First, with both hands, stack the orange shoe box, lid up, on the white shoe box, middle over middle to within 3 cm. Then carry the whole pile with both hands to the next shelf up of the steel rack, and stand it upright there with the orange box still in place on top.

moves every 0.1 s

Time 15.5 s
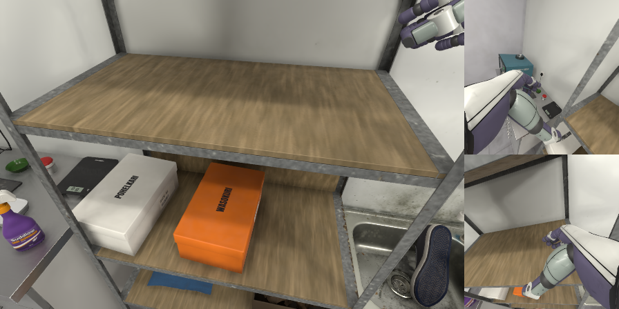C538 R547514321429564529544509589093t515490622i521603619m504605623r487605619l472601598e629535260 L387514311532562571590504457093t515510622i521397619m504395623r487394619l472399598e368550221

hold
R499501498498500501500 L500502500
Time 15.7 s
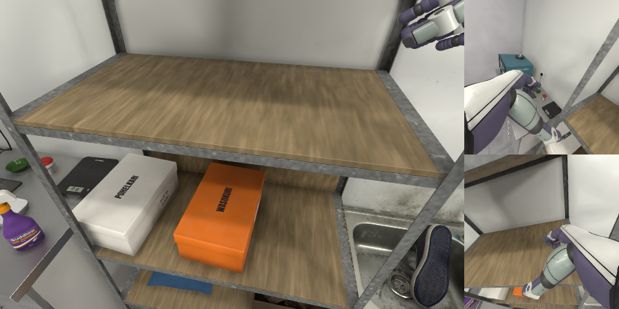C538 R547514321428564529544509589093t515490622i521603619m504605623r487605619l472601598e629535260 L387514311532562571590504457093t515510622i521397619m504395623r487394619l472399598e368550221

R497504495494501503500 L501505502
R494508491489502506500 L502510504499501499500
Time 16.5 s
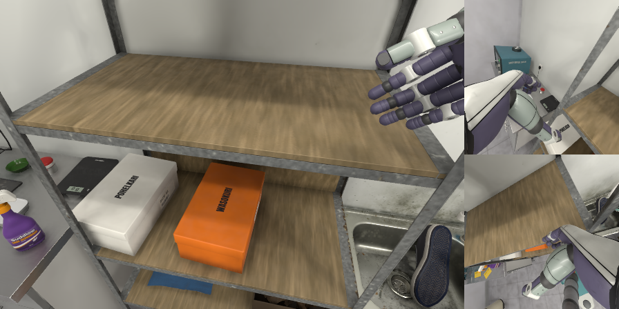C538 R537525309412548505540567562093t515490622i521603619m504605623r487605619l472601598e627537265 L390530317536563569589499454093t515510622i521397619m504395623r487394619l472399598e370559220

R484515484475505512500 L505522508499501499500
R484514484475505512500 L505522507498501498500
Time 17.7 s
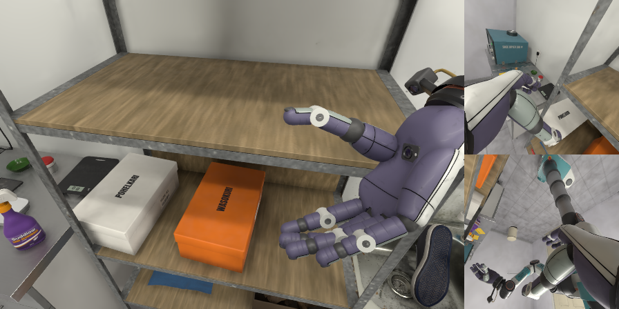C538 R514542292400499506496586450093t515490622i521603619m504605623r487605619l472602598e625550263 L399560326541564564588491453093t515510622i521397619m504395623r487394619l472398598e375569217

R484514495475507510500e502510491 L509522508
R485514495475508510500e500512491 L508522506499500499500
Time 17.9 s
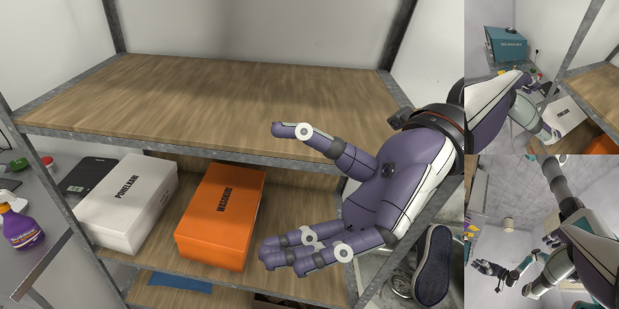C538 R510545291401493513486574434093t515490622i521603619m504605623r487605619l472602598e626553262 L401565328542564564587491452093t515510622i521397619m504395623r487394619l472398598e375570217

R485514497475508510500e498516492 L509522505e502503501
R484515500475508510500 L509523506
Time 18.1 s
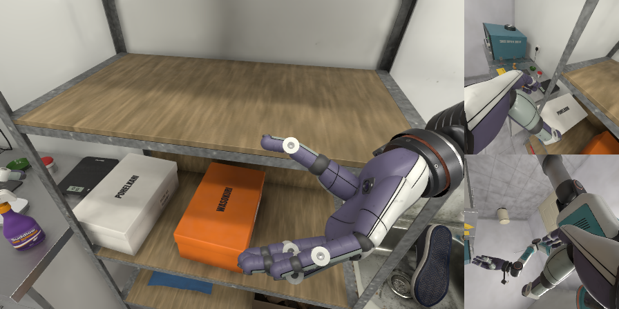C538 R507548291403489521477558422093t515490622i521603619m504605623r487605619l472602598e625556260 L403570330542565564587490452093t515510622i521397619m504395623r487394619l472398598e376571217

R485516503476508510500 L509524507
R485516505476508510500 L509524507499499499500
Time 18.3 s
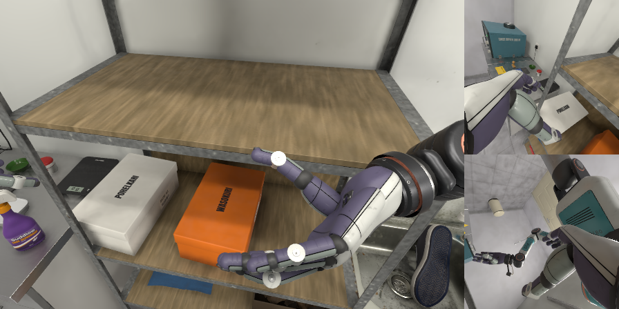C538 R504552292405486529468541415093t515490622i521603619m504605623r487605619l472602598e624561258 L405576331542565564588489453093t515510622i521397619m504395623r487394619l472398598e377573217

R486517506475509509500 L510524507
R486518509475510509500 L511524507
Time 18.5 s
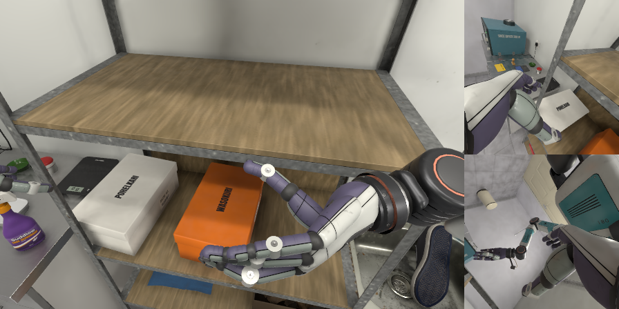C538 R501555295409486539459521411093t515490622i521603619m504605623r487605619l472602598e622566257 L407582333542565563588489453093t515510622i521397619m504395623r487394619l472398598e379576219

R487519511476510509500 L511524508
R487520513476510509500 L511524509e509513507
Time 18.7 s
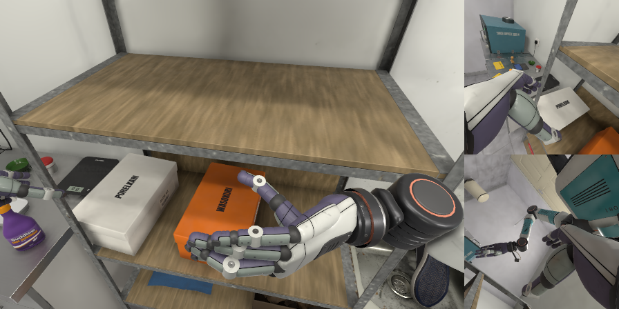C538 R498560298413488548452501413093t515490622i521603619m504605623r487605619l472602598e620572255 L410587335542565563588489453093t515510622i521397619m504395623r487394619l472398598e381579220

R487521515476511509500 L512525509499499500500e510513508
R487523516476511508500 L511525510
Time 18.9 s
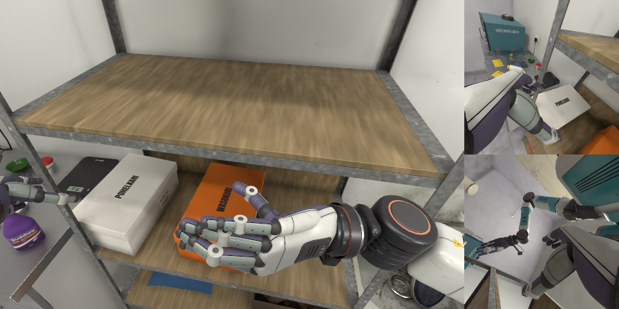C538 R495565302418492557445481419093t515490622i521603619m504605623r487605619l472602598e617578253 L413593337542565563588488454093t515510622i521397619m504395623r487394619l472398598e383583222

R488523517476511508500 L511525511499499500500
R488524519475512507500 L512525511499499500500
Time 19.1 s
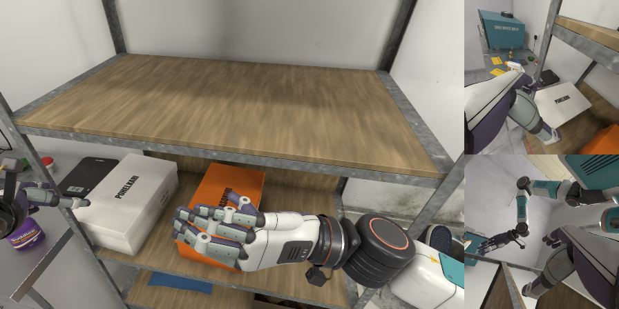C538 R492571306424499565440463429093t515490622i521603619m504605623r487605619l472602598e613584251 L415599340541566563588488455093t515510622i521397619m504395623r487394619l472398598e386586224

R488525521475512507500 L512524513499499500500
R488525523476512507500 L511524514499498501500
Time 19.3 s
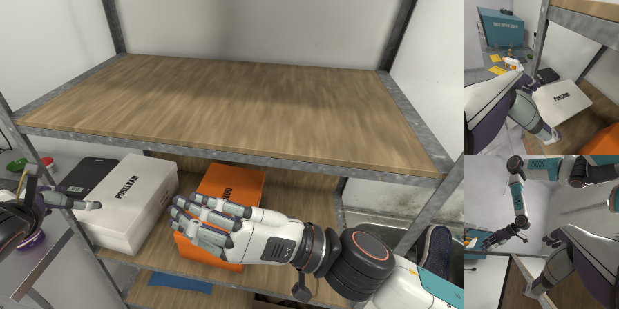C538 R490577311430508571437447444093t515490622i521603619m504605623r487605619l472602598e608589250 L418604343540567563589488456093t515510622i521397619m504395623r487394619l472398598e390590227

R488525524476512506500 L510524515499498501500
R488525524475512505500 L509523517498498501500e514512516
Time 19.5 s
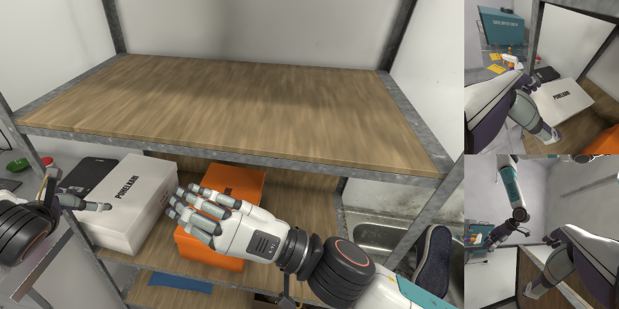C538 R487583317436519574435435461093t515490622i521603619m504605623r487605619l472602598e603594249 L420610346539568563590488457093t515510622i521397619m504395623r487394619l472398598e394594230

R488525525475512505500 L509522518497498501500
R487524526475511505500 L508521519497498501500
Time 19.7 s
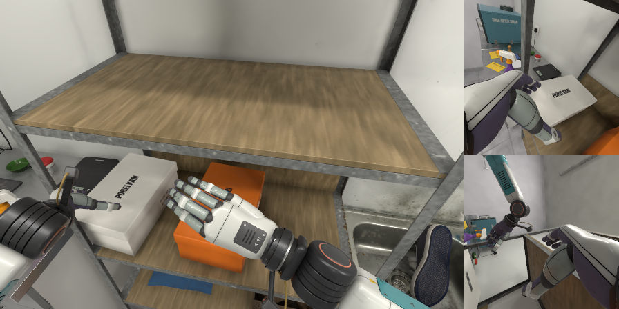C538 R485589323442532575435427481093t515490622i521603619m504605623r487605619l472602598e599598250 L422615351537569562590488459093t515510622i521397619m504395623r487394619l472398598e397596234

R487524526475511504500 L508520521497498502500
R488525526475511504500 L507518522497497502500
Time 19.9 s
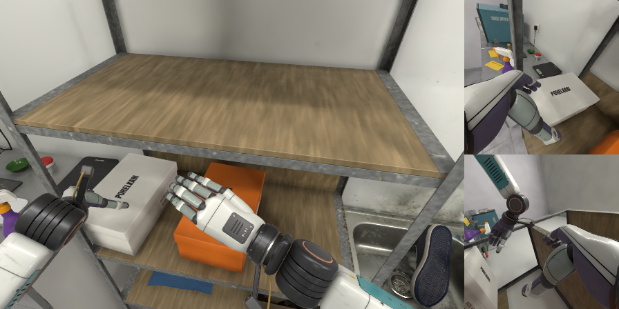C538 R482595329447544572437423501093t515490622i521603619m504605623r487605619l472602598e594600252 L423619356535571561591488461093t515510622i521397619m504395623r487394619l472398598e402598239

R487525526474510504500 L505517524496497502500
R487524526474510503500 L503516525496497502500
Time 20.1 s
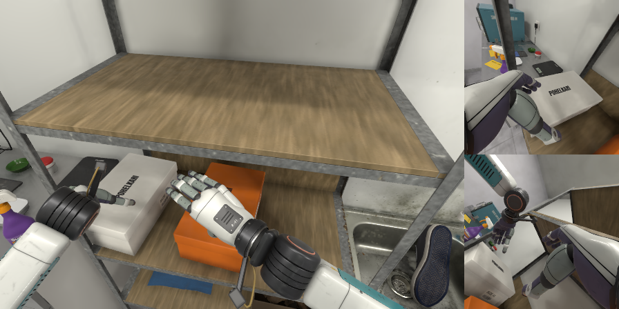C538 R479601335450557566440423521093t515490622i521603619m504605623r487605619l472602598e588602256 L424623361533574559592488463093t515510622i521397619m504395623r487394619l472398598e406600244

R487525526474510503500 L501515525496497502500e515499528
R488526526474509503500 L498514525495497503500e513496529
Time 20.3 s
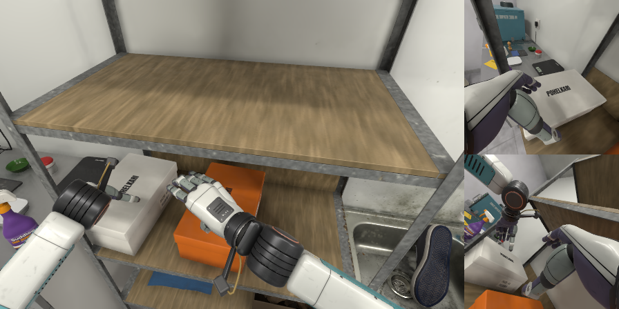C538 R476608340453568556444428541093t515490622i521603619m504605623r487605619l472602598e583603260 L424627367530576557593489466093t515510622i521397619m504395623r487394619l472398598e409600250

R488526526474508503500 L496513526495497503500e514495529
R489525527473508504500 L494512526495497503500e514493529
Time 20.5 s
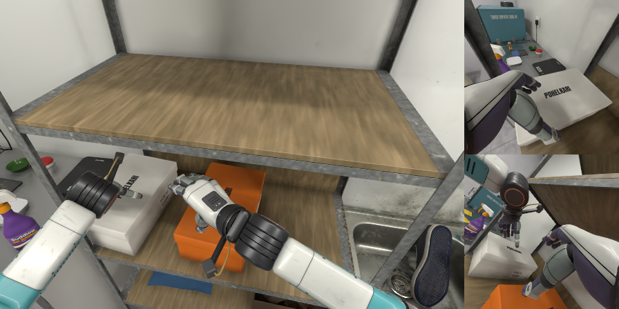C538 R474614346455577544449437558093t515490622i521603619m504605623r487605619l472602598e578602266 L423630373527579555594489468093t515510622i521397619m504395623r487394619l472398598e413599257

R489525527473508504500 L490511525495496503500
R489525527473507503500 L486510524495497503500
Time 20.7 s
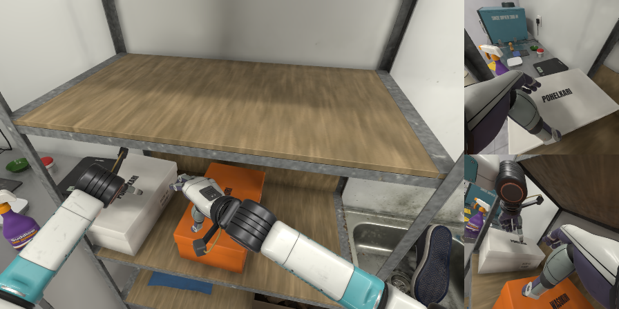C538 R471620351454584529454450573093t515490622i521603619m504605623r487605619l472602598e573600272 L420633378524582552595490471093t515510622i521397619m504395623r487394619l472398598e415597263

R490525527473507503500 L483509524495497503500
R490525527474507504500 L478508522494497503500
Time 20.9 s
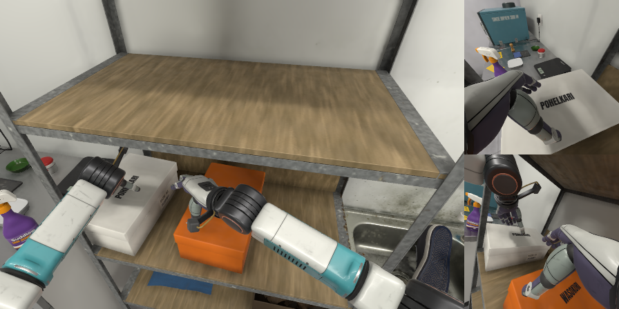C538 R469626357453587514460465585093t515490622i521603619m504605623r487605619l472602598e568597278 L416635383521585549596491474093t515510622i521397619m504395623r487394619l472398598e418594269

R490525526474507505500 L475508521495498503500
R491522523476506505500 L472506517496498503500
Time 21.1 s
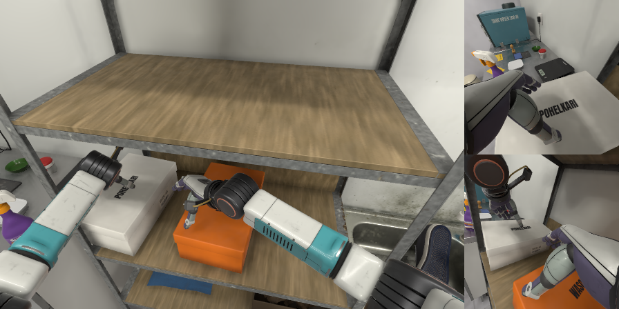C538 R466632362450587499465481592093t515490622i521603619m504605623r487605619l472602598e562594285 L410637388519587546597492475093t515510622i521397619m504395623r487394619l472398598e420590276

R492520520478506504500 L472505514496499502500
R494517516483505503500 L474504510497499502500
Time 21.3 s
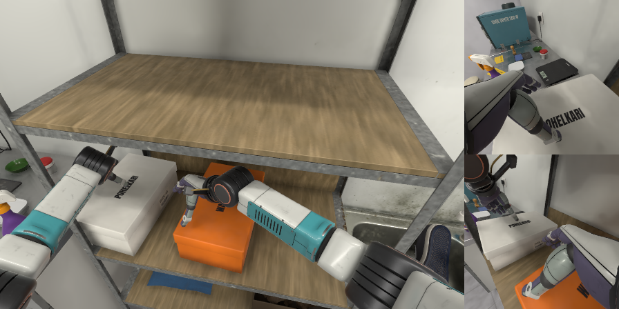C538 R464636366447584487470496595093t515490622i521603619m504605623r487605619l472602598e556590289 L404638391517588543597493476093t515510622i521397619m504395623r487394619l472398598e421586280

R496512510489503502500 L480503505498499501500
R498506505494502501500 L489501502
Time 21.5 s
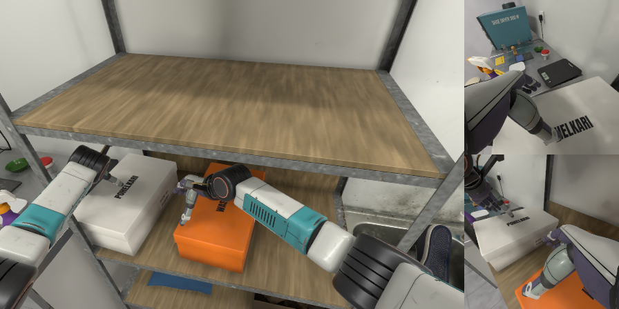C538 R464639367446582482471502596093t515490622i521603619m504605623r487605619l472602598e552588291 L400639392517589542597493477093t515510622i521397619m504395623r487394619l472398598e421583283

L496499500500500501500
L500499499
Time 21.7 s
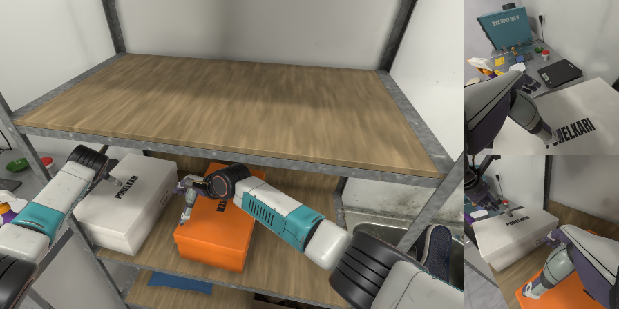C538 R463639368446582481472503596093t515490622i521603619m504605623r487605619l472602598e550588292 L399639392516589542597494476093t515510622i521397619m504395623r487394619l472398598e421582284

hold
R501500499500500500500 L501499500
L501500500
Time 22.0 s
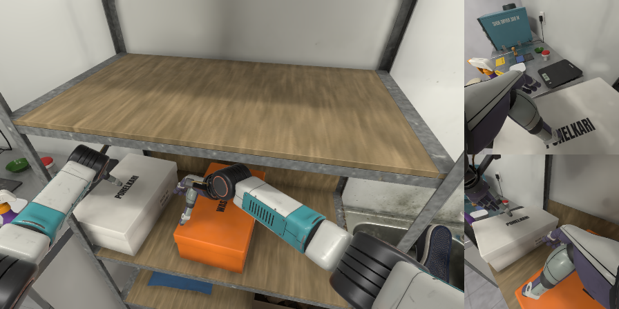C538 R464639368446582481472503596093t515490622i521603619m504605623r487605619l472602598e551588292 L400639392516589542597494477093t515510622i521397619m504395623r487394619l472398598e421582284

R501499500
R501499502500500498500 L500500501501500500500
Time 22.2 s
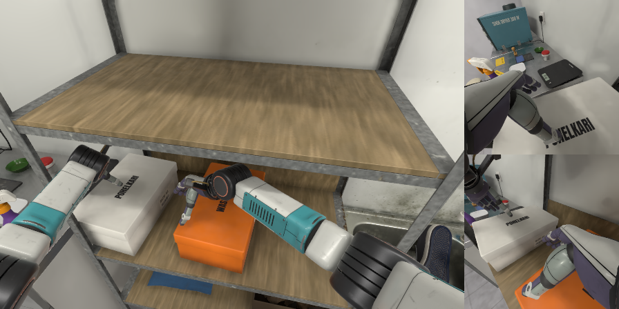C538 R464639368446582481472503596093t515490622i521603619m504605623r487605619l472602598e551588292 L400639392516589542597494477093t515510622i521397619m504395623r487394619l472398598e421582284

R500501504500500496500 L500502501502501500500
R499507503 L500508501
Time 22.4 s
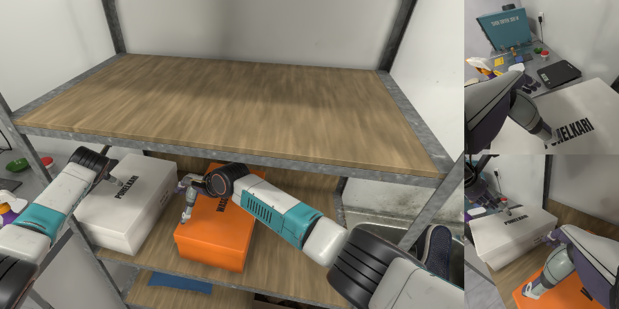C538 R464640369448584481472504596093t515490622i521603619m504605623r487605619l472602598e550587293 L399640393516589544597494476093t515510622i521397619m504395623r487394619l472398598e421582284

R500513501500500498500 L500513500
R501517499 L501516500
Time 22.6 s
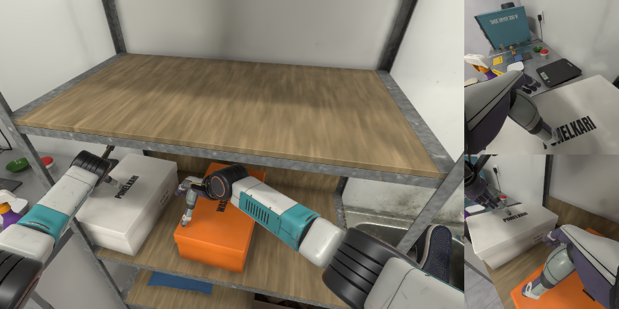C538 R464643369449584481472504596093t515490622i521603619m504605623r487605619l472602598e548587293 L400643393516589544597494476093t515510622i521397619m504395623r487394619l472398598e423582285

R501518499 L501517500
R501514499 L502514500
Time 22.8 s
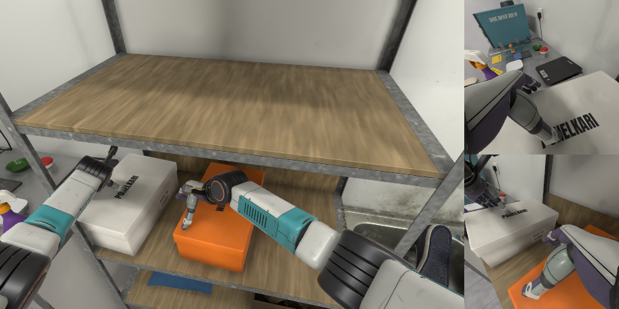C538 R464646369449584482472504596093t515490622i521603619m504605623r488606619l474602598e546588293 L400647393516588544597494476093t515510622i521397619m504395623r487394619l472398598e425581286

R504509497 L505508500
R512508493499501500500l497499501e515505496 L514507499500501500500
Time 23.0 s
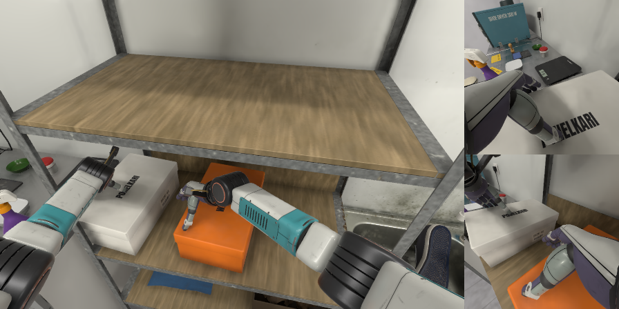C538 R465647369449584483472503596093t516490622i521603619m504605623r488606619l474603597e547588293 L401647394517588544597494475093t517510622i521397619m504395623r488394619l472398598e426581288

R518508488 L525506499500502500500
R524507485498502500500l496498502 L530505495t496499500
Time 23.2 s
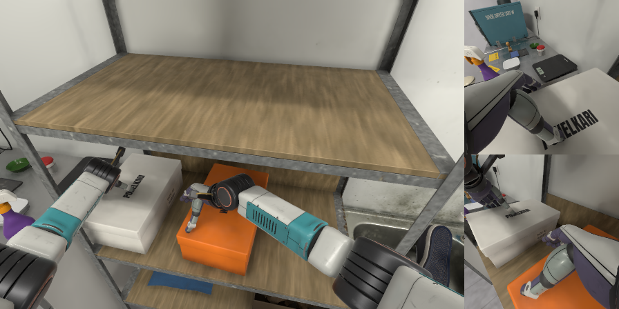C538 R469647367449584483473502596093t517490622i521603619m504605623r489607619l475603597e552589291 L407648393519588544596493474093t519512622i521397619m504395623r488394619l472398598e427583286

R526507482498503500500t497500500r498498501l495497502 L531504490t494498500
R525507483498503500500 L531504488t493499500e502516486
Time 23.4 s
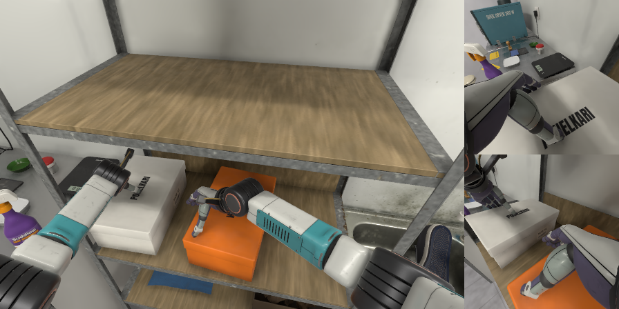C538 R474647364449584485475502597093t517490622i521603619m504605623r489607619l474603597e558592289 L414648391519588544596493474093t519510622i521397619m504395623r488394619l472398598e427587283

R525507484498503500500t496499500r497497501l494497502 L530505486499499502500t492499500e501516485
R525507485498503500500l494496503 L528505481499497502500t492499500e503517484
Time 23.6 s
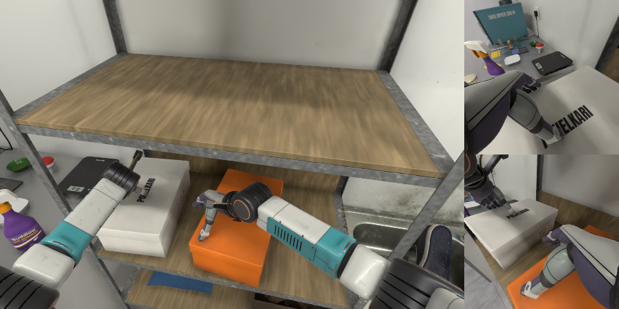C538 R479646361448584486476502597093t517490622i521603619m504605623r488607619l473603597e564594285 L420647388518588544597493475093t519509622i521397619m504395623r488394619l472398598e427589280

R524507484497503500500t495499500 L527505477499496501500t491499500
R522508484497503500500r498497501l494495503 L524505474500496501500t490500499
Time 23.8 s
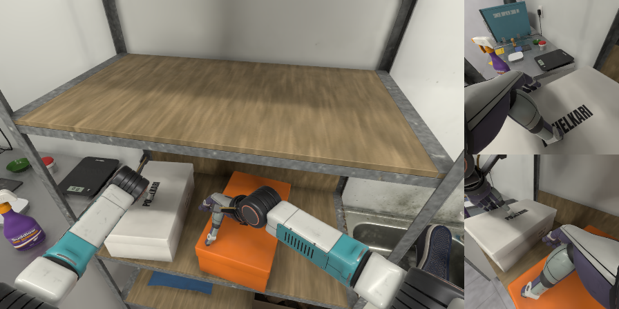C538 R483646358448584487478502598093t516489622i521603619m504605623r487607619l473604597e569595282 L425647383516588545597493478093t518510622i521396619m504395623r488394619l472398598e428593276

R520508485498503500500t496501500 L522505473500495501500t490500499
R519508485497503500500t496502499 L520505472499494502500t490499499
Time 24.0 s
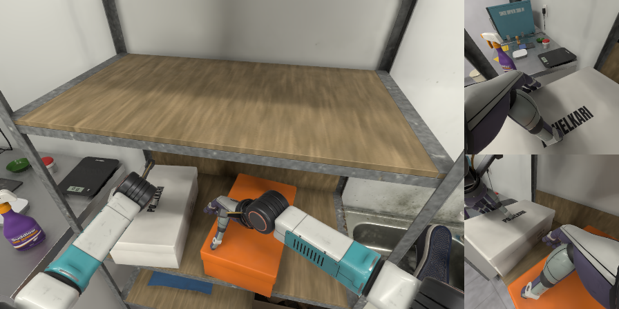C538 R486646355448584488480501598093t515488622i521603619m504605623r487606619l472603597e573596279 L429647377515588546598493483093t517511622i521396619m504395623r488394619l472398598e428597272

R519508485497503500500l494495503 L520505472499494502500t490499500
R519508486497503500500r499497501l494496502 L519505471499494502500t490499500
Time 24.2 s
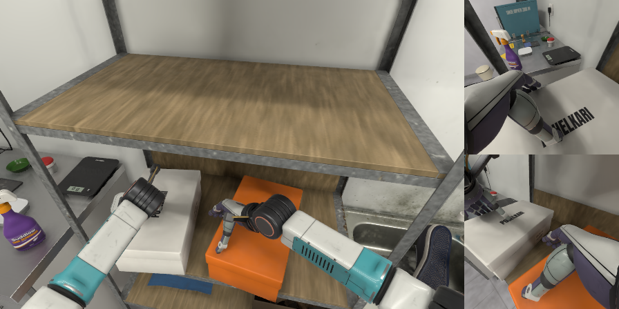C538 R490646353448585489481502598093t515488621i521603619m504605623r487606619l472604597e577597276 L433647372512588547599493487093t517511622i521396619m504395623r488394619l472398598e430600268

R517508487497503500500t497504500 L517505470499494502500t489498500
R516508487497503500500 L516505469499493501500e504511482
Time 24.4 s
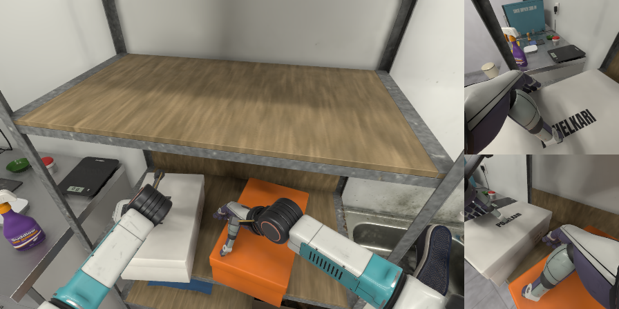C538 R493646350448585489483502598093t515489621i521603619m504605623r487606619l472604596e580597274 L436647365510588547599493492093t516512622i521396619m504395623r488394619l472398598e431603264

R516508488497503500500t497503501r499496502l495493504 L515505469499493501500
R515508488497503500500t497503501l495492505 L514505470499493502500t490496500
